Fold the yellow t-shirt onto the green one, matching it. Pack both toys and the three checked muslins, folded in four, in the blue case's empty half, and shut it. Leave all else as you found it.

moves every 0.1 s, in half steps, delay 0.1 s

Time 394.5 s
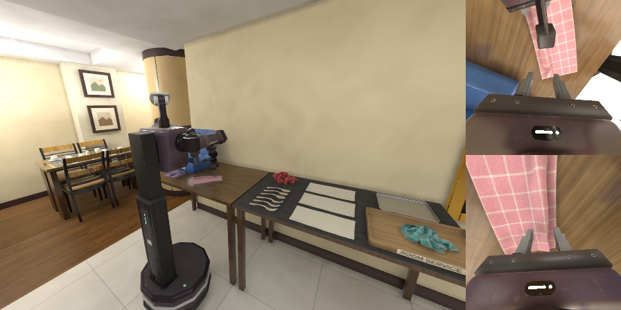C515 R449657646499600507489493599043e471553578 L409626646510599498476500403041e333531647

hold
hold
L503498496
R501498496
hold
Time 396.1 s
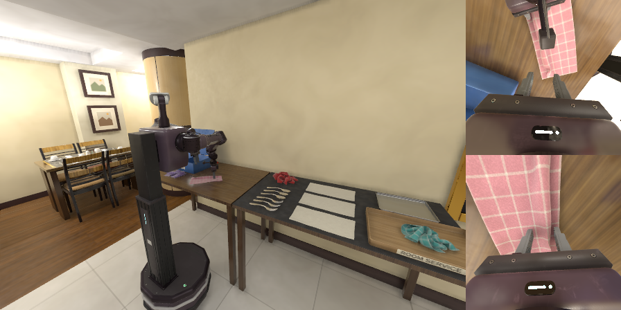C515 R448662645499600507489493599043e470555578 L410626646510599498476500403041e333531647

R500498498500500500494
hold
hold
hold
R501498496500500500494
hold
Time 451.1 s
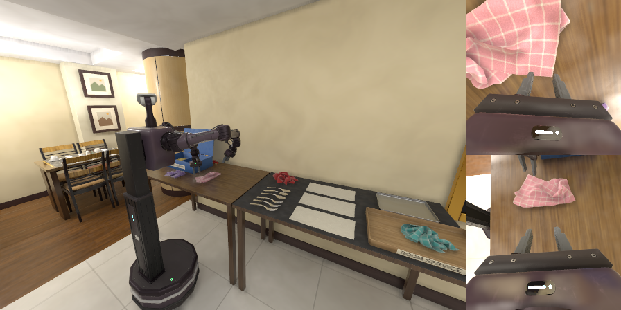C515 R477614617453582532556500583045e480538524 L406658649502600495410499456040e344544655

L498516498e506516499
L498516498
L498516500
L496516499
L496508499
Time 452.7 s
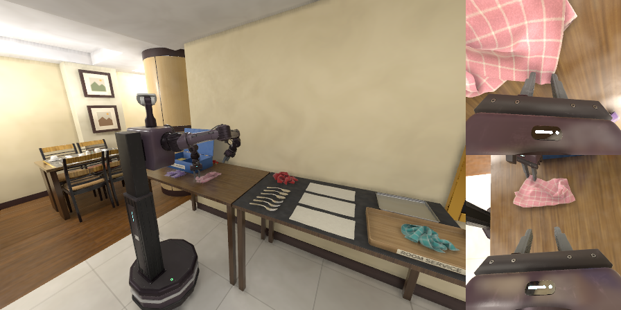C515 R477614616453582532556500583045e480538524 L406663649503600495410500456027e345548655

L496502499500500500497
hold
L496502499500500500495
hold
L496502499500500500497
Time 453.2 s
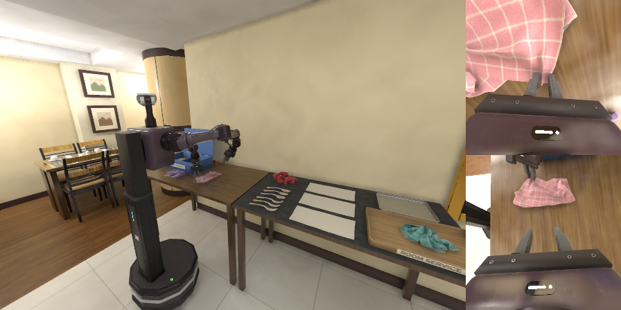C515 R477614616453582532556500583045e480538524 L406663649503600496410500456019e345548655

hold
L496502499500500500495
hold
hold
hold
L496502499500500500494
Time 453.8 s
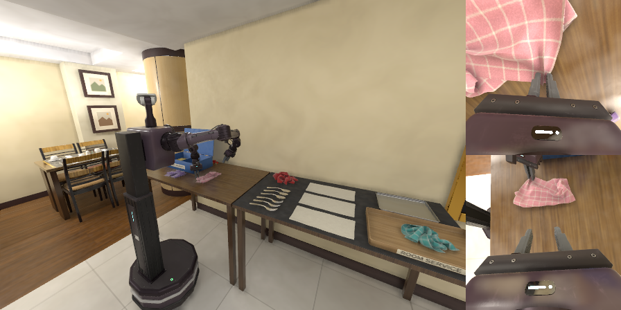C515 R477614616453582532556500583045e480538524 L406663649503600496410501456005e345548655

L496502499500500500494
hold
hold
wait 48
L501466496498494500500
L505430493498490500500
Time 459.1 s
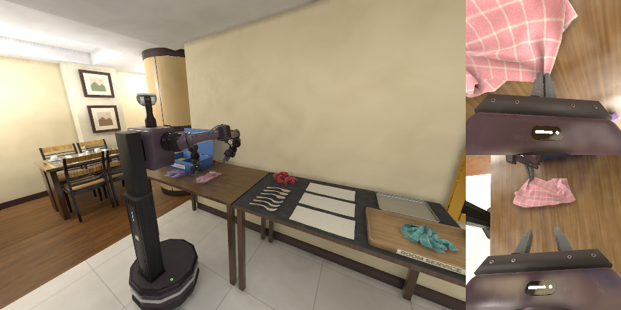C515 R477614617453582532556500583045e480538524 L407660649503600495411500455003e344546655

L507414491498488500500
L505414491496488499500e488456498
L507414491498488498500e488454496
L509416491498488498500e491458495
L507418493496488499500
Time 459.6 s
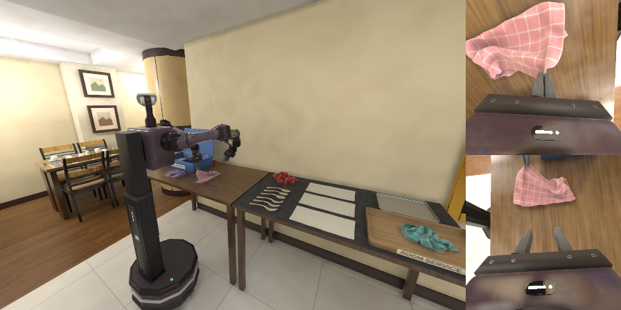C515 R477613616453582532556500583045e480538524 L410637646505600494417501445003e339533655

R494500499502500502500 L507416493498488500500
R484500498505500507500 L503414494500488498500
R475498493507500511500 L497412495501488494500
R471498492508500513500 L495410495501488492500
R469498494508500513503 L495410495503488494500e475458489
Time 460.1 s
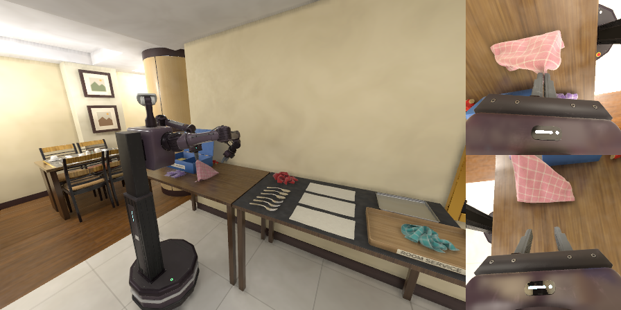C515 R473614616447577536556500583045e481541520 L410613645510599495424504435003e331523654

R469498494508500513500 L497410495503488494500e480458485
R473498492508500513500 L496410497503488494500e478464487
R471498494510500514500 L494412497503488494500e479456479
R471498494510500514500 L496412497501488492500e477448473
R471498492508500513500 L495410495501488492500e480452471
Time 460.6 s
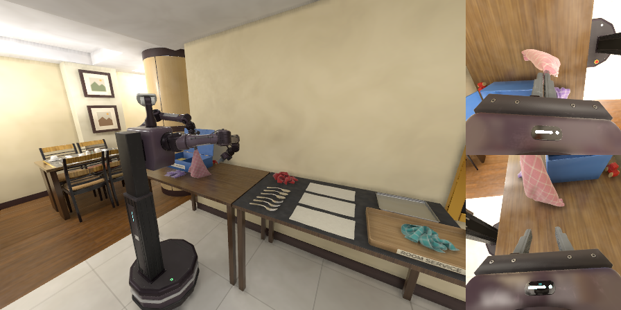C515 R465614614437566542555500583048e480545514 L410588644516599499432510427003e324510649

R471498492508500513500 L495410495503488494500e483450465
R471498494510500514500 L494410497503488494500e485452464
R471498494510500514503 L496410497503488494500e484450457
R473500492508500513500 L496410497503486494500e485456460
R475498493509500511500 L494418497501488494500e490468468
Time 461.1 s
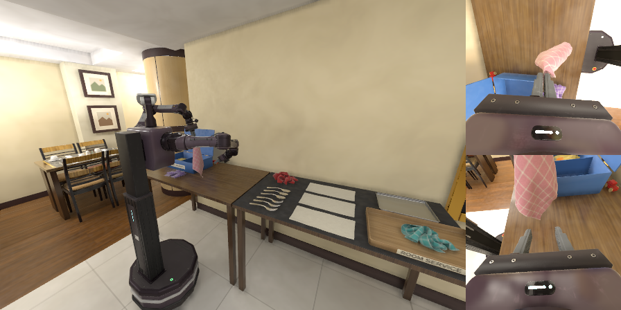C515 R458614613430553547555500583048e480549508 L410562644522597504443516420003e318497638

R482496496505500507500 L494450497501494496500
L496484499
hold
hold
hold
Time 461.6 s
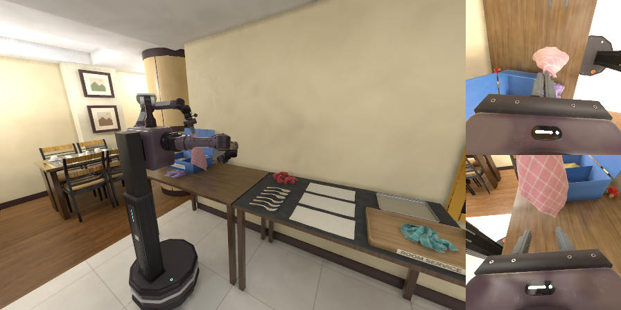C515 R456614612428550548555500583051e479550507 L409556643523597505445517418003e317494636

hold
hold
hold
hold
L496500499
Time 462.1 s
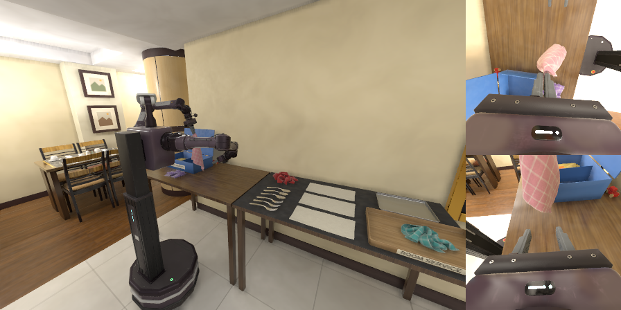C515 R456613612428550548555500583051e479550507 L409556643524597505445517418003e317494636

hold
hold
hold
hold
hold
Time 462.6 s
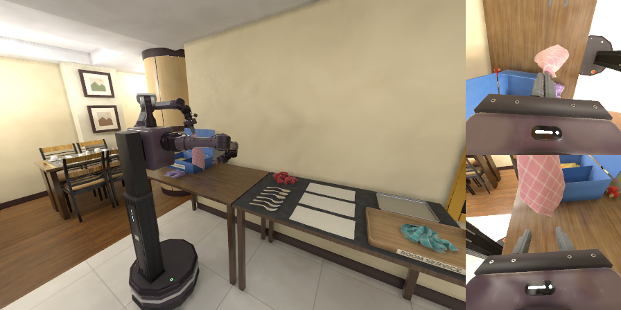C515 R456613612428550548555500583051e479550507 L409556643523597505445517418003e316494636

hold
hold
hold
hold
hold
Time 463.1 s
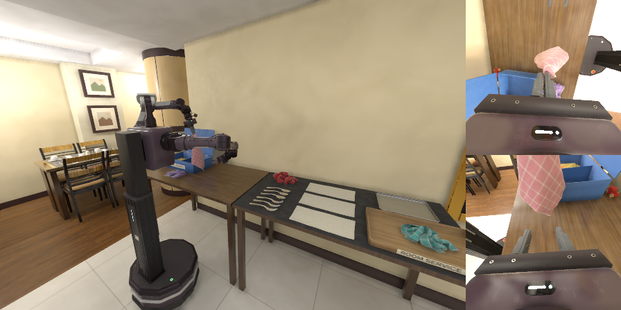C515 R456613612428550548555500583051e479550507 L409556643523597505445517418003e316494636

hold
hold
hold
hold
hold
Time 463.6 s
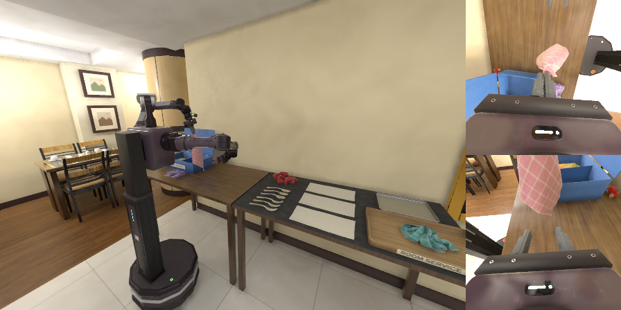C515 R456613612428550548555500583051e479550507 L409556643523597505445517418003e316494636

hold
hold
hold
hold
hold
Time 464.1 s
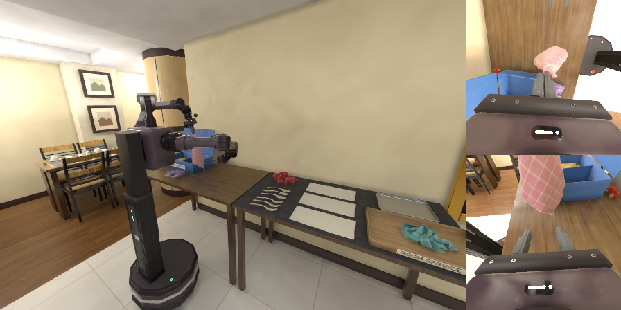C515 R456613612428550548555500583051e479550507 L409556643523597505445517418003e316494636

hold
hold
hold
hold
hold
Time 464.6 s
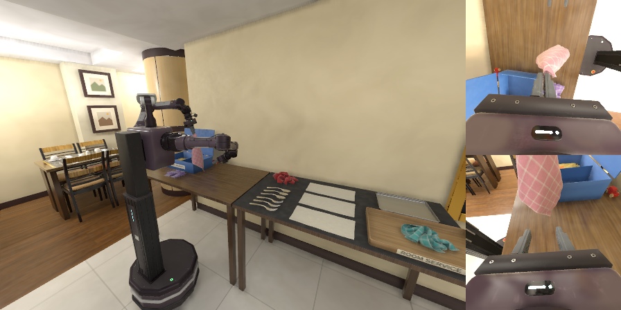C515 R456613612428550548555500583051e479550507 L409556643523597505445517418003e316494636

hold
hold
hold
hold
hold
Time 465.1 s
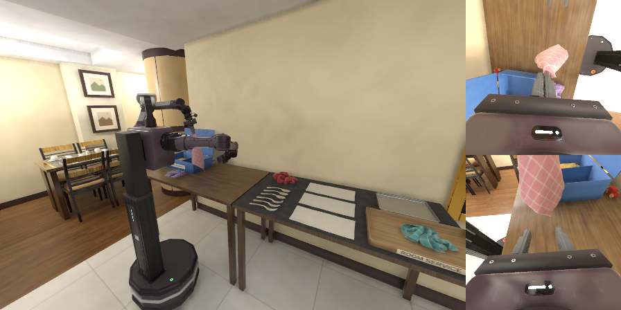C515 R456613612428550548555500583051e479550507 L409556643523597505445517418003e316494636

hold
hold
hold
R490500503498508500500 L499498508498484498500e507498495
R481500507498514498500 L502500516496470497500e509494491
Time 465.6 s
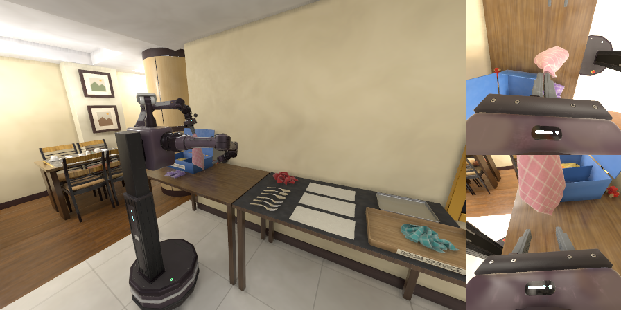C515 R455614613429550549557500582051e479551506 L410556644524597505449517415003e316494635

R479498507498516498500 L504500517496466497500e513496496
R479496507496518497500 L506498517496464497500e516502502
R479498507496518497500 L506500517494464497500e518506504
R479498507496516497500 L504500519494466497500e518504502
R479498507496516497500 L504500519496466497500e517498496
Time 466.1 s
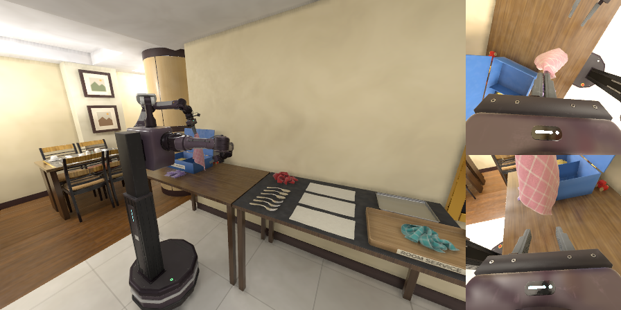C515 R450614615439554558570501572051e478551500 L412557649523597508481513403003e319494635

R479498507498516498500 L504500517496466497500e517494490
R481498506498518498500 L504500517496466497500e519498494
R481498506496518497500 L504498517496466497500e520504501
R479498507496516497500 L504500519494466497500e522504501
R479500507498516498500 L504500519494466497500e521500495
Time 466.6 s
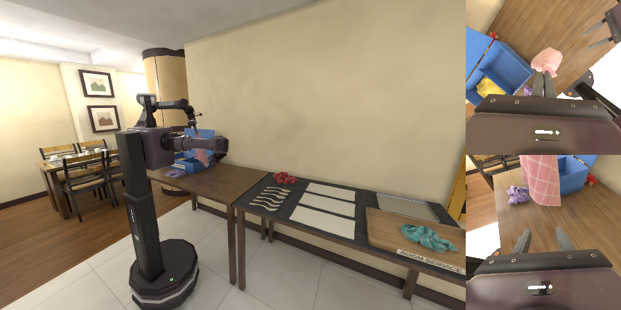C515 R445613617450557566581502559051e477552497 L414557654522597512514509401003e323494634

R479500505498516498500 L504500519496466497500e519496491
R479498505496516497500 L504498517496466497500e521498493
R479496505496518497500 L504498517496466497500
R479498505496516497500 L504500517496466497500
R481500506496516497500 L504502517496466497500e523502495
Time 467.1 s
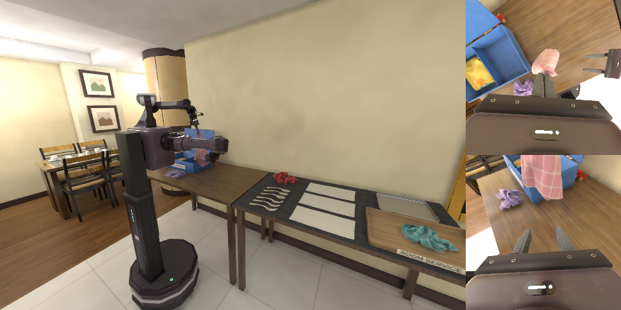C515 R440614619463560571589502545051e476552497 L416557659519597514546504411003e328494633

R481498507498516498500 L504500519496466497500e524498487
R479498505498516498500 L504498517496466497500e525502491
R479498503496518497500 L504498515494466497500e526508500
R479498505496518497500 L504500517494466497500e528510502
R479498507496516497500 L504502519496464497500e528510500
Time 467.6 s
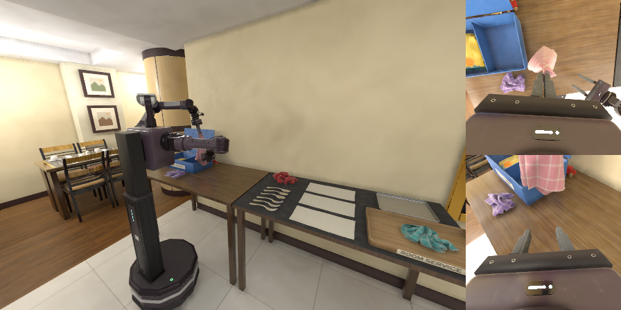C515 R435613621476562574595501530051e478552500 L418557664516598516573499431003e334494631

R481500506496516497500 L504500519496464497500
R481498504498516498500 L502500516496468497500
L499500508498482498500
R494498499
hold
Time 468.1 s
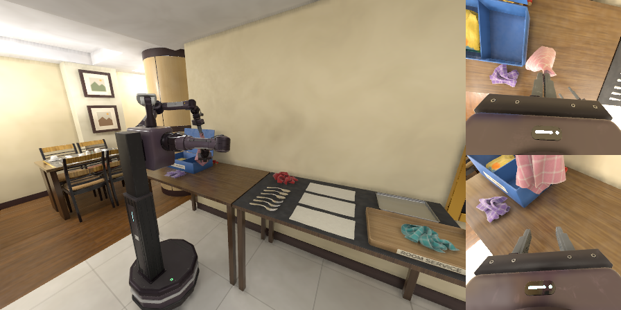C515 R432613622484564575598500520051e479552505 L420558668514598516586496449003e338496631

L496498497500500500500
hold
hold
hold
hold
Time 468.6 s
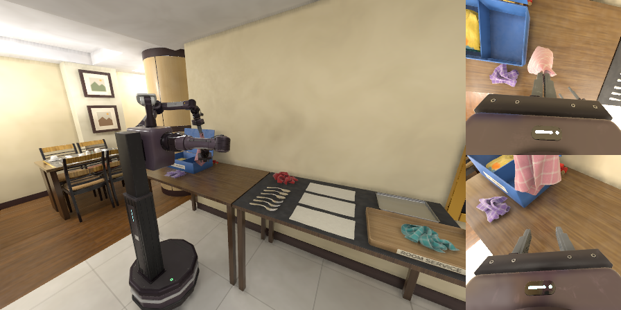C515 R432614622484564575598500520051e479552505 L420557668514598516586496449003e338496631

R498500500
hold
hold
hold
hold
